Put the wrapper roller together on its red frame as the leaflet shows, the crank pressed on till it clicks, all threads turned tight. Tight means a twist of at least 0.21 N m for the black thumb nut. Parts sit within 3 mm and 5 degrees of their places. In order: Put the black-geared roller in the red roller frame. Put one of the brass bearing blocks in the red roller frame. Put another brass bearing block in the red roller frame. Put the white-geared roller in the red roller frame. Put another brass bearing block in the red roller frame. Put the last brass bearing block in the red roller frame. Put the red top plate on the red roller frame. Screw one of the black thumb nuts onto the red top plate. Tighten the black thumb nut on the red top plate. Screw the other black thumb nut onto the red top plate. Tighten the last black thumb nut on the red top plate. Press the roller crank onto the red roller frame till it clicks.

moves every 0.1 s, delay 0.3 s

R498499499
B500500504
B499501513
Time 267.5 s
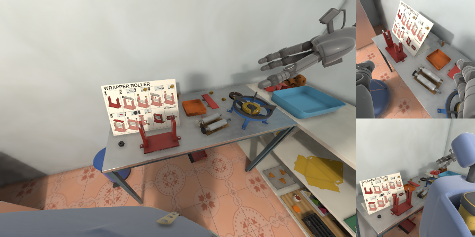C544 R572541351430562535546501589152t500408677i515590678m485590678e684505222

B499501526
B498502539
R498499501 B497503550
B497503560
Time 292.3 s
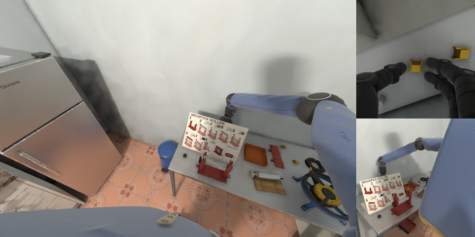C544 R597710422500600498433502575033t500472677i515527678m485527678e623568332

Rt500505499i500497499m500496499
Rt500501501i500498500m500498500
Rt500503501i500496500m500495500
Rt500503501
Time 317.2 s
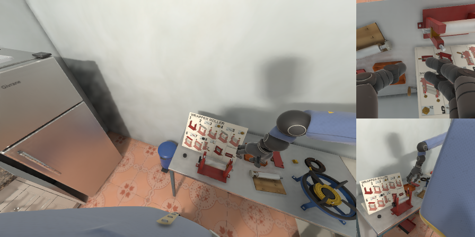C544 R602660336509595530415492552035t500471676i515528678m485528678e683540262

R548512506509512496500e511517460
R548511507508512497500e509516461
R548511507507511498500e509515462
R548511507506511500500e508512464
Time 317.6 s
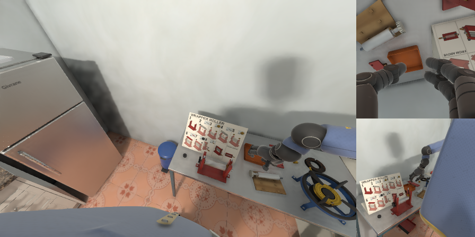C544 R620664339520589541424488563035t500471676i515528678m485528678e687545250

R548511507504512501500e505510471
R548510508502512502500e503508478
R548509508501511503500e502503482
R547511508500511504500
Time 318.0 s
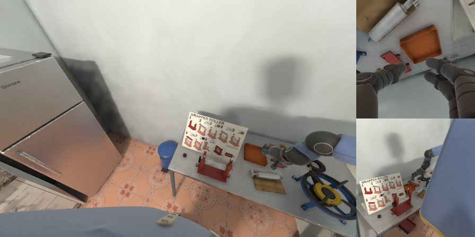C544 R642669342529584545436483574035t500471676i515528678m485528678e691549236

R548509508498511505500
R549509508497512507500
R549509508496512508500e499500504
R549509508494511509500e500499512
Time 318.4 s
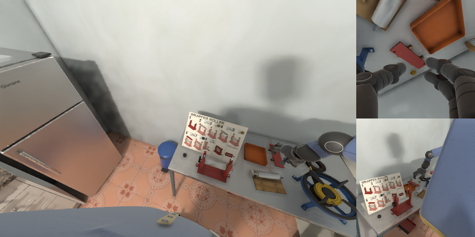C544 R664674346533585541451479584035t500471676i515528678m485528678e692551229

R547509508493511510500e498502517
R546510508493512510500e498503523
R545510508492512510500
R543513508492511510500
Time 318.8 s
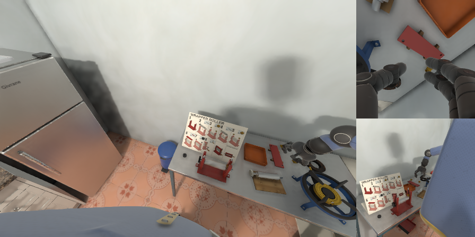C544 R686680350528592529469480593035t500471676i515528678m485528678e691552231

R539517507491511510500
R533523505491510510500
R527526505492510510500
R516525503493508507500e483523547
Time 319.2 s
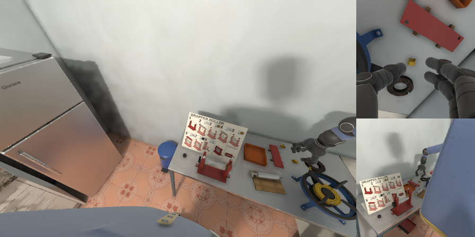C544 R709688353514598512490489599035t500471676i515528678m485528678e688556247

R506520501495505504500e485518535
R501511499e491512520
hold
R498498499
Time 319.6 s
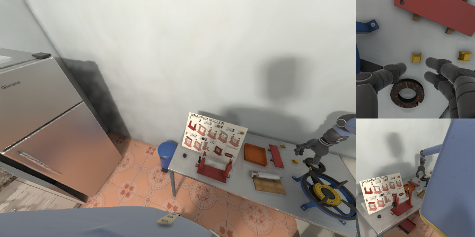C544 R718699354501600499504501600035t500471676i515528678m485528678e681563264

hold
hold
hold
R499498500
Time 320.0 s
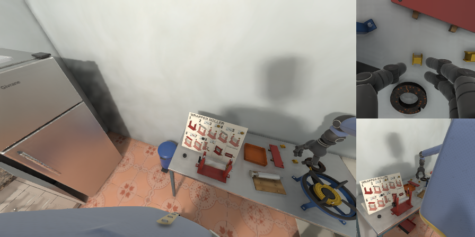C544 R719701354500600498505502600035t500471676i515528678m485528678e681564265

R499497500
hold
hold
hold
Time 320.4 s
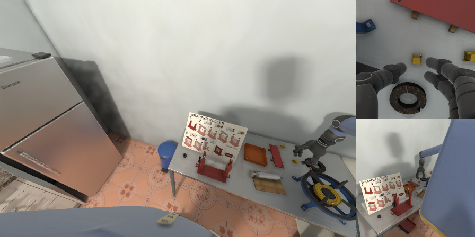C544 R719701354500600498505502600035t500471676i515528678m485528678e681564265

R497505500
R496512500500501501500
R496517500
R497519499500500500500t500502500i500498500m500497500
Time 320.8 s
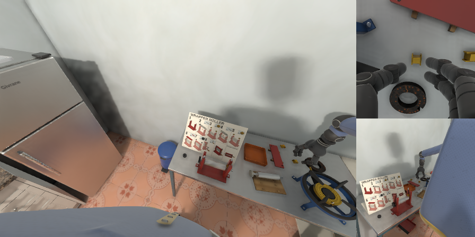C544 R719701355500600498505502600035t500471676i515528678m485528678e681564265

R497515498t500505499i500495499m500495499
R498509498t500502500i500498500m500498500
R498503499t500507498i500494498m500494498
Rt500499500i500501500m500501500
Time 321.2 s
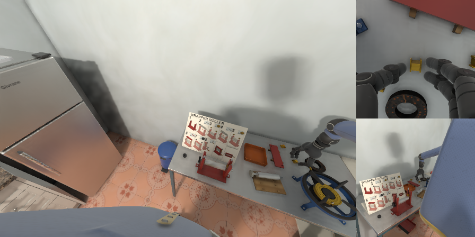C544 R718710355499600498506502600033t500472676i515527678m485527678e680569268

Rt500499501
Rt500501501i500498501m500498501
Rt500503501
Rt500504500
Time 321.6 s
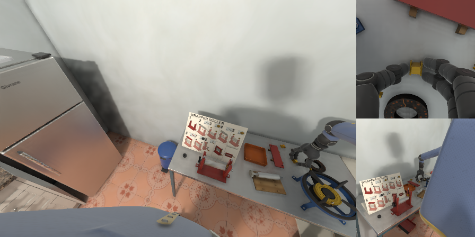C544 R718711355499600498506502600027t500475676i515524677m485524677e679571268

Rt500504500i500495500m500495500
Rt500501500i500499500m500499500
Rt500512496i500491497m500491497
Rt500524489i500483493m500482493
Rt500532483i500475489m500475489
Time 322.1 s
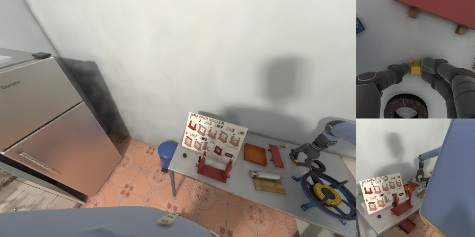C544 R718711355499600498506502600022t500477677i515521678m485521678e679571268

Rt500530484
Rt500530485i500474489m500474489
hold
hold
